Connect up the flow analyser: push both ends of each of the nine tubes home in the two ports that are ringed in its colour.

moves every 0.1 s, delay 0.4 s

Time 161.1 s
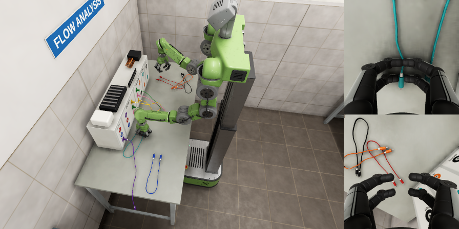C551 R481771594500600500415500448027t518478630i518522630m482521630r482479630e543730553 L448822461500600500408500539000t520506629i518497629m482489629r482511629e521743447

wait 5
L503492501i500535462
L505482504
L508467508500498500500
L511454511500496500500
L512444514500492500500
L512439516500489500500e505480503
L507437518500487499500
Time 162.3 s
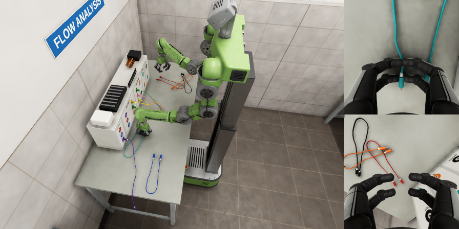C551 R481771594500600500415500448027t518478630i518522630m482521630r482479630e543730553 L449817463500600500408500539000t520506629i518497629m482489629r482511629e524742447

L502437519500487499500
L496438518501488501500
L492439516503488504500
L489443514508488514500
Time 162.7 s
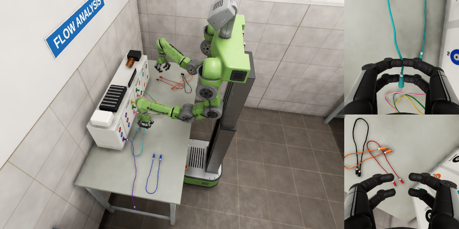C551 R481771594500600500415500448027t518478630i518522630m482521630r482479630e543730553 L453794469499600500404499527000t520506629i518497629m482489629r482511629e528734448

L489447510512488524500
L499448504515489528500i500535461
L509445499517489528500t498474477
L511442498518490527500
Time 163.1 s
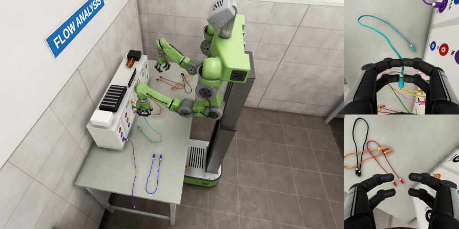C551 R480771594500600500415500448027t518478630i518522630m482521630r482479630e543730553 L450769476494600503401494510000t520506629i518497629m482489629r482511629e526727450

L507441500518490525500
L504441501517491520500t500474476e516506494
L504440502517491516500
L502438502517492514500
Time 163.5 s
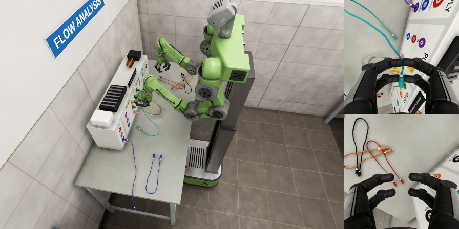C551 R481771594500600500415500448027t518478630i518522630m482521630r482479630e543730553 L449746478455587519411456488000t519506630i518497630m482489629r482511629e540735444

L500438503517493513500i500536459
L500438504517494511500t500474474i500536458
L501437504517494510500
L502437504517494509500
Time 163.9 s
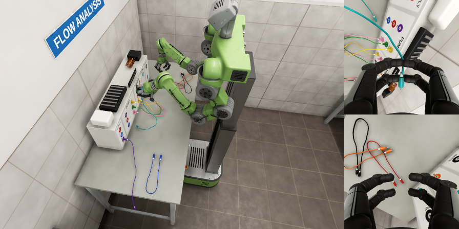C551 R481771594500600500415500448027t518478630i518522630m482521630r482479630e543730554 L450721479430565530429439464000t518506631i518496631m482489629r482511629e543736443

L502438504516495508500t500474473i500537457m500537465r500463465
L502441504515497506500
L502445504514497504500e467479514
L502459503510498503500i500538457e470484513
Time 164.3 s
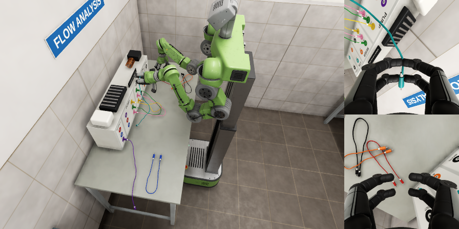C551 R481771594500600500415500448027t518478630i518522630m482521630r482479630e543730553 L450694481418545536443441444000t518506631i518496631m482489629r482511629e535733447

L502473501507499502500e480490509
L502488500
hold
hold
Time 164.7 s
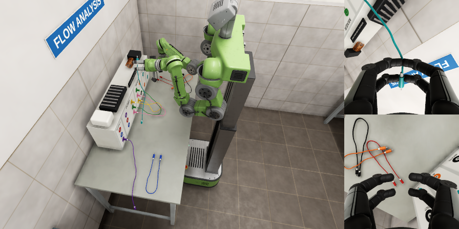C551 R481771594500600501415500448027t518478630i518522630m482521630r482479630e543730553 L450670484413531539450450429000t518506631i518496631m482489629r482511629e522724452

hold
hold
hold
L500500499
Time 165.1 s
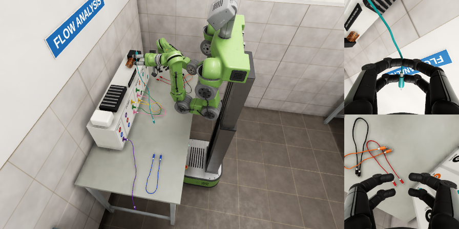C551 R481771594500600500415500448027t518478630i518522630m482521630r482479630e543730553 L450666484413528540451452427000t518506631i518496631m482489629r482511629e520723453

hold
hold
hold
hold
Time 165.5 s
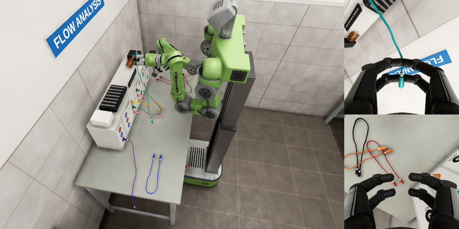C551 R481771594500600500415500448027t518478630i518522630m482521630r482479630e543730553 L450666484413528540451452427000t518506631i518496631m482489629r482511629e520723453

hold
hold
hold
hold
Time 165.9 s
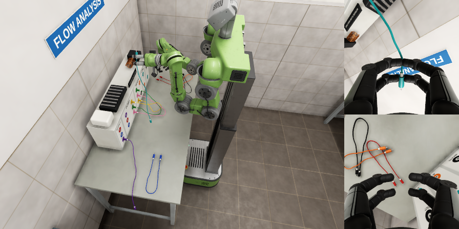C551 R481771594500600500415500448027t518478630i518522630m482521630r482479630e543730553 L450666484413528540451452427000t518506631i518496631m482489629r482511629e520723453

hold
hold
hold
hold
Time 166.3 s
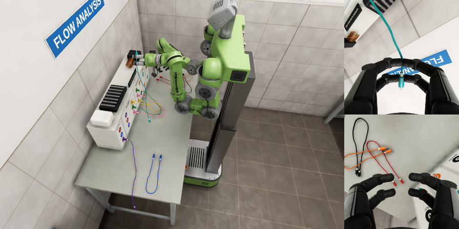C551 R481771594500600500415500448027t518478630i518522630m482521630r482479630e543730553 L450666484413528540451452427000t518506631i518496631m482489629r482511629e520723453

R505499504500502500500 L504499507503501499500
R510499510500504500500 L508498516506502497500t500473473
R517499519500507500500 L514496532511505493500
R522500525500509500500 L520494545516507490500
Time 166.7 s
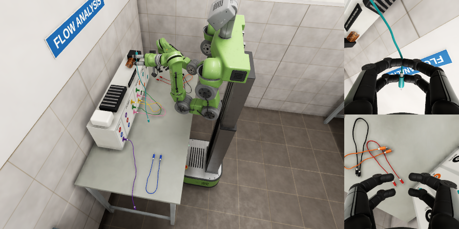C551 R481771594500600500415500448027t518478630i518522630m482521630r482479630e543730553 L450666484413528540451452427000t518506631i518496631m482489629r482511629e520723453

R520500523500509500500 L529494553519509488500
R514500516500506500500 L538496553520510487500
R507499507500503500500 L543501550519510485500
R503499501 L546509546517510482500
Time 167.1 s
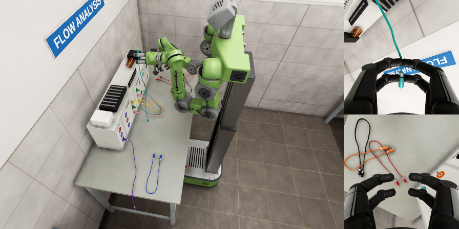C551 R485771600500600500411500454027t518478630i518522630m482521630r482479630e545731555 L454665493417529547445464425000t518506631i518496631m482489629r482511629e520722458

L547518542515509480500
L546526537512508480500
R501499499 L545535532509507480500
L542541526507506480500
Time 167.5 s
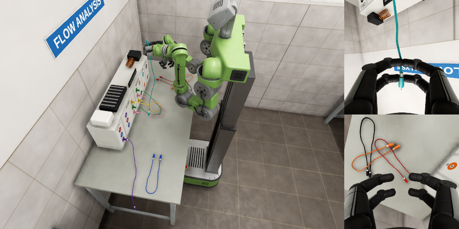C551 R490771606500600500408499461027t518478630i518522630m482521630r482479630e545731557 L469665516430529565432497427000t518506631i518496631m482489629r482511629e524722467

L534549519503504480500e519525486
Re500499500 L524556511499501481500e517524481
L512560503494498484500
L503561497491496486500
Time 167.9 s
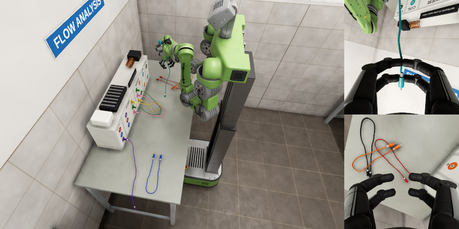C551 R490771606500600500408500461027t518478630i518522630m482521630r482479630e545731557 L488677532446535576429529436000t518506631i518496631m482489629r482511629e532731469

L497562494489495486500
L496562493488494486500
L496561493487494486500
L496560493486494486500
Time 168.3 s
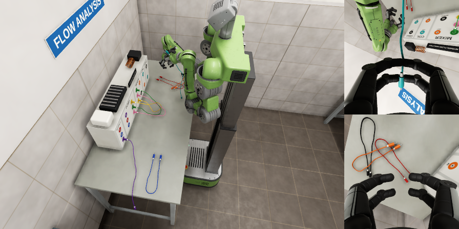C551 R490771606500600500408500461027t518478630i518522630m482521630r482479630e545730557 L496701536456550575438544435000t518506631i518496631m482489629r482511629e539741461

L496560492483493485500
L497559491480492483500
L499556489478492482500
L500554487477492482500
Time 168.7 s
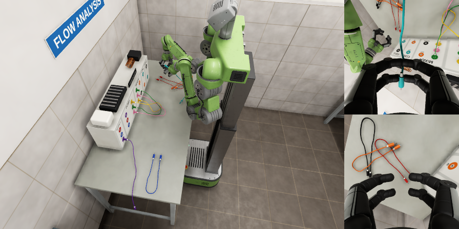C551 R490771606500600500408500461027t518478630i518522630m482521630r482479630e545730557 L495727534463570561453543423000t518506631i518496631m482489629r482511629e541745455

L499550489475493482500
L498544492475494482500
L499531495480495486500e486475519
L500519497487497491500e491480512
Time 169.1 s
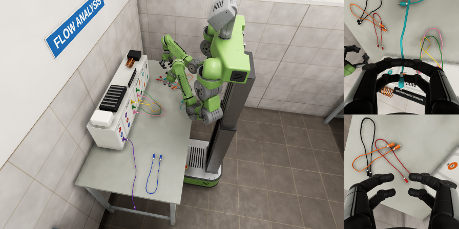C551 R490771606500600500408500461027t518478630i518522630m482521630r482479630e545730557 L494752529477591534471527408000t518506631i518496631m482489629r482511629e539743457

L501509497494498496500
hold
hold
hold
